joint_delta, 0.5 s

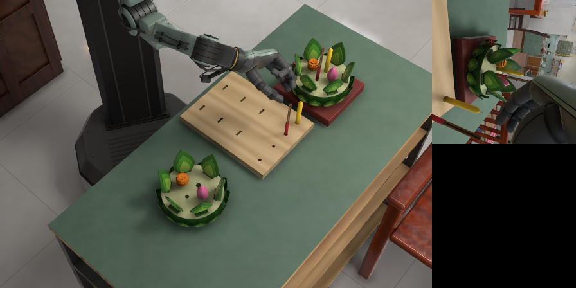R joints -24 11 104 49 -78 -125, 545 381 205, 66 52 -55, -67 74 -10, 39, tips 19 27 149, 31 85 150, 8 85 150, -13 48 79. Torso joints 749. Base. Camera 1549 -83 1480, -56 15 -81, 27 96 -1

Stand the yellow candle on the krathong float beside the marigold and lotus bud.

R434440450504644518499t500500500i500499499m500500500r500500500
